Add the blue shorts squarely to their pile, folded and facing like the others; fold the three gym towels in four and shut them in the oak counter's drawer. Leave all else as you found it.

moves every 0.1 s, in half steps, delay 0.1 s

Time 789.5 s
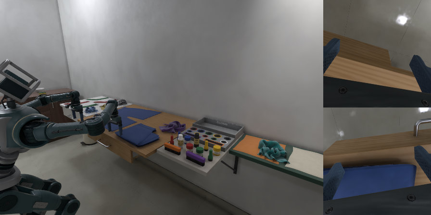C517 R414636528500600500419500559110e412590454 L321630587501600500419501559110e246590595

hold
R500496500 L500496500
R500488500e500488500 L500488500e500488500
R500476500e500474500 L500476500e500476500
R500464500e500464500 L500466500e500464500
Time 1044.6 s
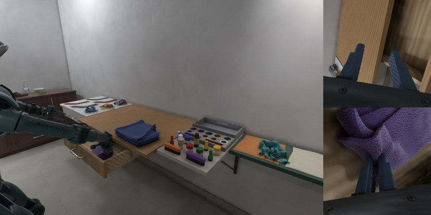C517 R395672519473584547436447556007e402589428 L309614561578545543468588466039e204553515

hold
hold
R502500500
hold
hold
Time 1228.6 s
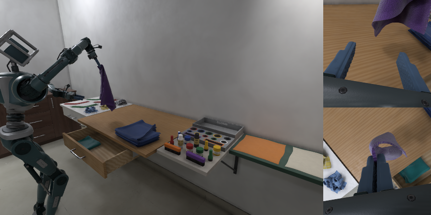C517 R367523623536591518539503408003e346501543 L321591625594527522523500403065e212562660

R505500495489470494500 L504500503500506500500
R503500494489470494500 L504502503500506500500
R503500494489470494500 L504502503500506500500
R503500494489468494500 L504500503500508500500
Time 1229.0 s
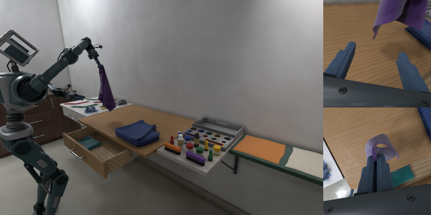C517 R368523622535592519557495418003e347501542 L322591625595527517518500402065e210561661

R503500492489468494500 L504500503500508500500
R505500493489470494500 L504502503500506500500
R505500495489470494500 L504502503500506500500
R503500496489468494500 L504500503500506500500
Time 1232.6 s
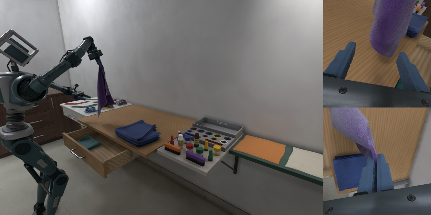C517 R374523611528593522537468587003e356506532 L328593630593527476475500403065e207556661

R503500494491468495500 L503502505500506500500
R505500495491470495500 L504502503500506500500
R505498493491470493500 L502502500500506500500
R503498494493468493500 L502500502500506500500
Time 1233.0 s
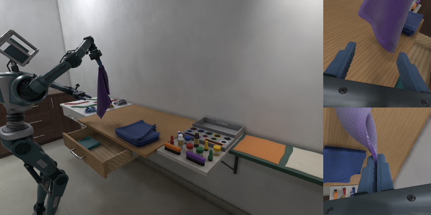C517 R375523609527594522514474595003e357506531 L329593630592527471470500405065e207556661

R501500494493468495500 L503500505500506500500
R503500494491468495500 L504500503500508500500
R503500494491468493500 L504502503500508500500
R503500494491470493500e499496494 L502502502500506500500
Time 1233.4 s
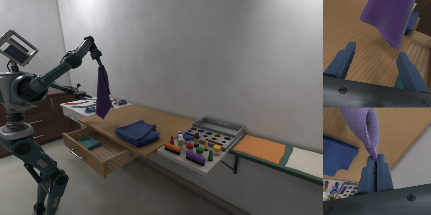C517 R376523608526594523490479597003e358507530 L330593631590527467465500406065e208557661

R503500492491470495500 L502502502500506500500
R503498492491468495500 L504500503500508500500
R505500495491468493500 L504500503500508500500
R505500495493468493500 L504500503500506500500
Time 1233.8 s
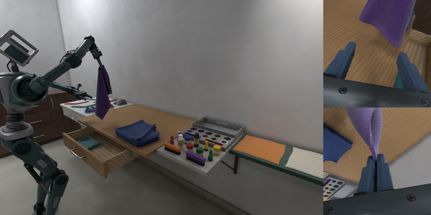C517 R376523607525594522466487593003e358507529 L330594632588527462460500408065e210557661

R503500494493468493500 L501502504500506500500
R503500494491468493500 L502502502500506500500
R503500494491468493500 L504500503500506500500
R503500494493468493500 L504500503500508500500
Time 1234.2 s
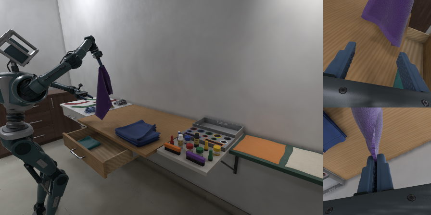C517 R377523605525594523445494583003e359508528 L331594632586527458456500410065e211557661

R503500494493470495500 L504500503500508500500
R503500494491470495500 L502502502500506500500
R503500494491468493500 L502502502500506500500
R503500494491468493500 L503502505500506500500
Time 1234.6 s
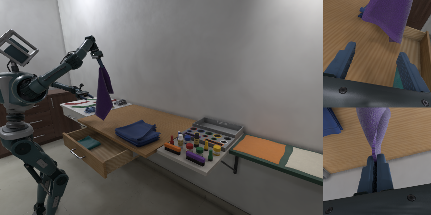C517 R378523604524594523427502568003e360508527 L331594633584527453451500413065e213558661

R503500492493468493500 L504502503500508502500
R505500493493468493500 L502502502500508502500
R505500495493470495500 L502500502500506500500
R501500496494482497500
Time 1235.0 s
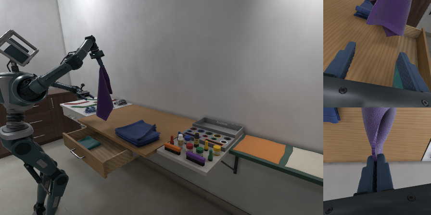C517 R379523603523594523415509551003e361509526 L332594633581528449447500415065e215558661

hold
R500498500
hold
hold
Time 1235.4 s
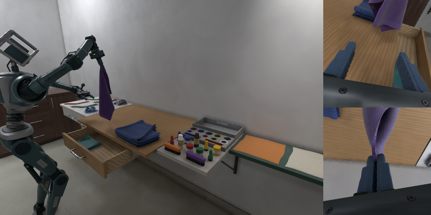C517 R379523602523595523410512541003e361509526 L332594634580528447445500416065e215558661

hold
hold
hold
hold
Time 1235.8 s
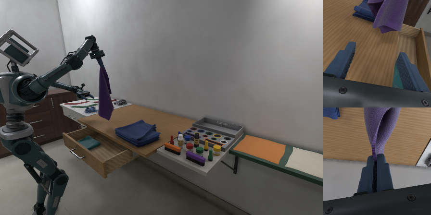C517 R379523602523595523410512542003e361509526 L332594634580528447445500416065e215558661

hold
hold
hold
hold
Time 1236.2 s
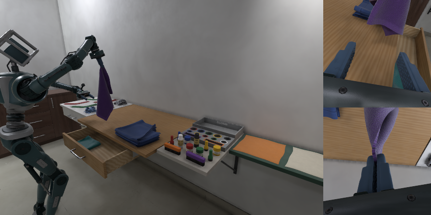C517 R379523602523595523410512542003e361509526 L332594634580528447445500416065e215558661

hold
hold
hold
hold
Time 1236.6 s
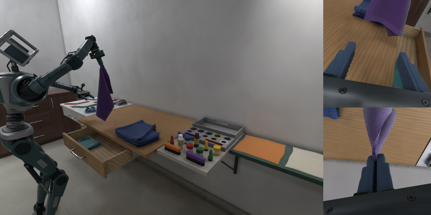C517 R379523602523595523410512542003e361509526 L332594634580528447445500416065e215558661

hold
hold
hold
hold
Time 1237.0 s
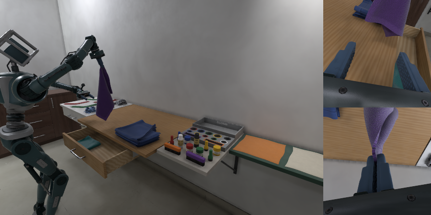C517 R379523602523595523410512542003e361509526 L332594634580528447445500416065e215558661

hold
hold
hold
hold
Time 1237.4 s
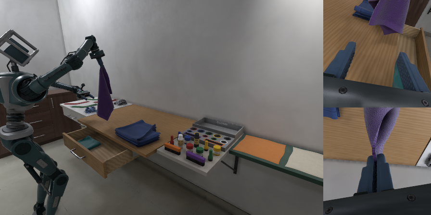C517 R379523602523595523410512542003e361509526 L332594634580528447445500416065e215558661

hold
hold
hold
hold
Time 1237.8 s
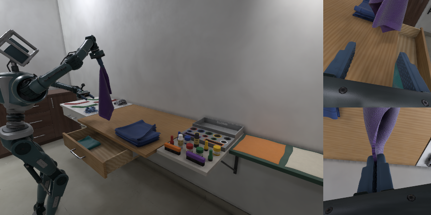C517 R379523602523595523410512542003e361509526 L332594634580528447445500416065e215558661

hold
hold
hold
hold
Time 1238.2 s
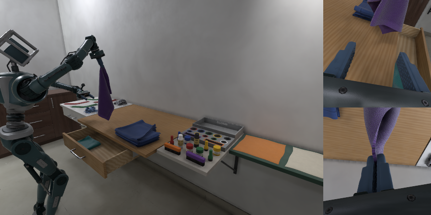C517 R379523602523595523410512542003e361509526 L332594634580528447445500416065e215558661

hold
hold
hold
hold
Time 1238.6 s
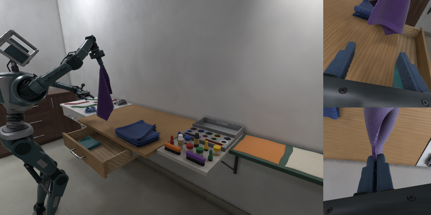C517 R379523602523595523410512542003e361509526 L332594634580528447445500416065e215558661

hold
hold
hold
hold
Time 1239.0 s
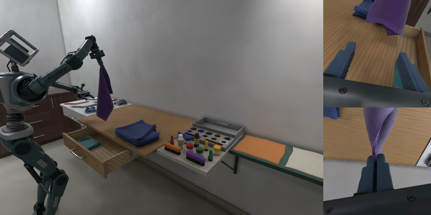C517 R379523602523595523410512542003e361509526 L332594634580528447445500416065e215558661

hold
hold
L517504492498504500500
L537508483498506498497
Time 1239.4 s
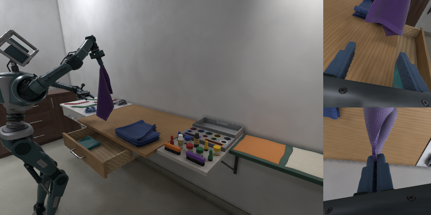C517 R379523602523595523410512542003e361509526 L332594634580528447445500416065e215558661

L544510478498508498500
L541508480500508498500
L541508480500508498500
L541508480498508498500
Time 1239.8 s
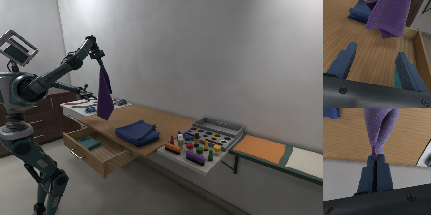C517 R379523602523595523410512542003e361509526 L340596630578526443441500420062e225561659

L543508482498506500500
L541508480498506500497
L541508480500508498497
L539508482500506498500
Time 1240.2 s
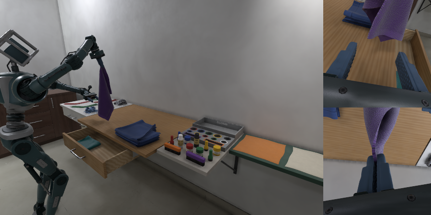C517 R379523602523595523410512542003e361509526 L349598625574525438436499423059e235564656

L524504489e532502489
L507500497500502500500e513498496
L500498500e500494500
L500500500
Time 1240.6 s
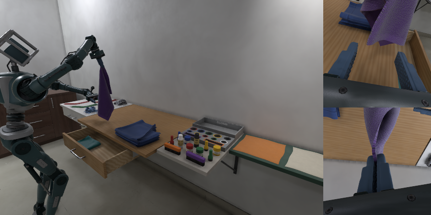C517 R379523602523595523410512542003e361509526 L355599623572524435433500425059e242565653

R500500500
hold
hold
hold
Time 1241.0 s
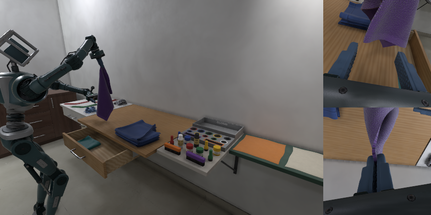C517 R379523602523595523410512542003e361509526 L355599623572524435433500425059e242565653

hold
hold
hold
hold
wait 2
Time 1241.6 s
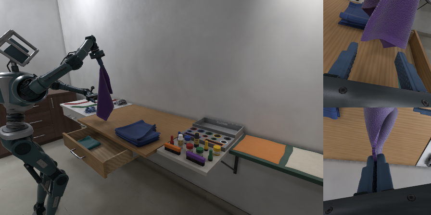C517 R379523602523595523410512542003e361509526 L355599623572524435433500425059e242565653

hold
hold
hold
hold
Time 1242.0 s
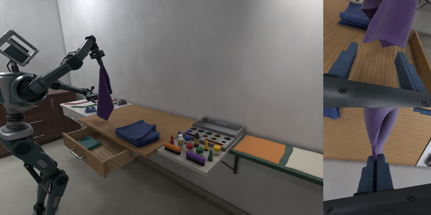C517 R379523602523595523410512542003e361509526 L355599623572524435433500425059e242565653

hold
hold
hold
hold
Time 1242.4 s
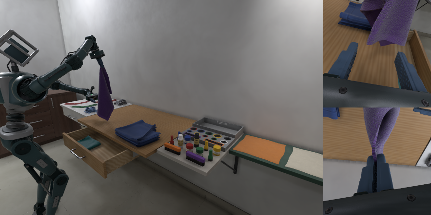C517 R379523602523595523410512542003e361509526 L355599623572524435433500425059e242565653

hold
hold
hold
hold
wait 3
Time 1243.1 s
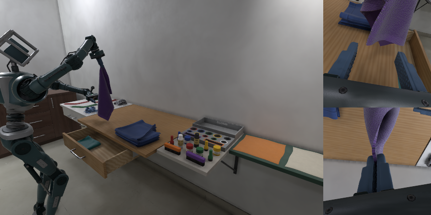C517 R379523602523595523410512542003e361509526 L355599623572524435433500425059e242565653

hold
hold
hold
hold
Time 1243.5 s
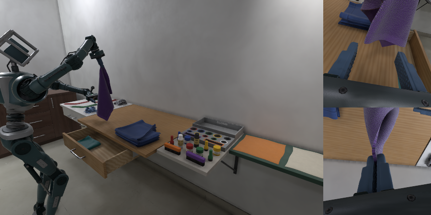C517 R379523602523595523410512542003e361509526 L355599623572524435433500425059e242565653

hold
hold
hold
hold
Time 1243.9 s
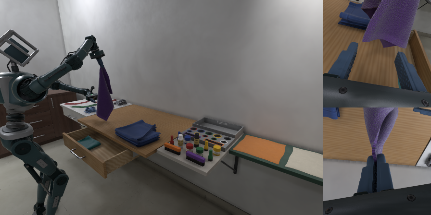C517 R379523602523595523410512542003e361509526 L355599623572524435433500425059e242565653

hold
hold
hold
hold
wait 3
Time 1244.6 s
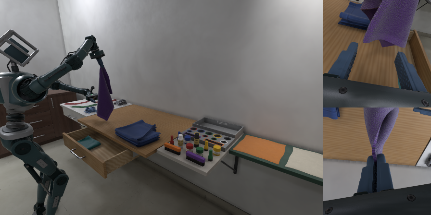C517 R379523602523595523410512542003e361509526 L355599623572524435433500425059e242565653

hold
hold
hold
hold
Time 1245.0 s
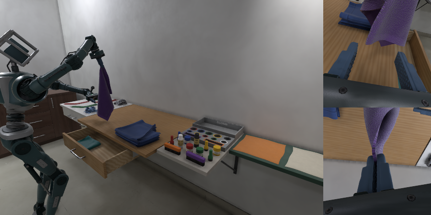C517 R379523602523595523410512542003e361509526 L355599623572524435433500425059e242565653

hold
hold
L521508493498506498500
L545514484496512497496
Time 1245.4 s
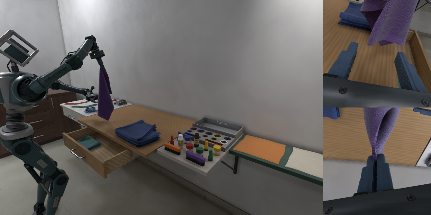C517 R379523602523595523410512542003e361509526 L355599623572524435433500426059e242565653

L550516479496516497500
L539512480498514498496
L529508480498508498500
L523508479
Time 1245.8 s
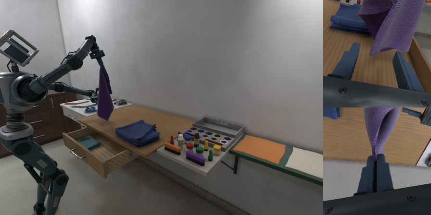C517 R379523602523595523410512542003e361509526 L364602618565521427426500433052e256569644

L521506479
L517504480500500500495
L512504486
L507504491
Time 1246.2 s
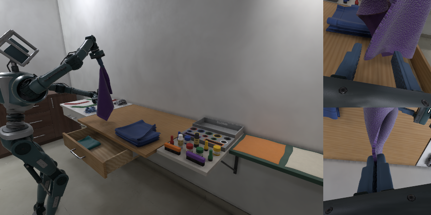C517 R379523602523595523410512542003e361509526 L369603614565520427425499434047e262571639

hold
L502500498
L500500500500500500488
hold
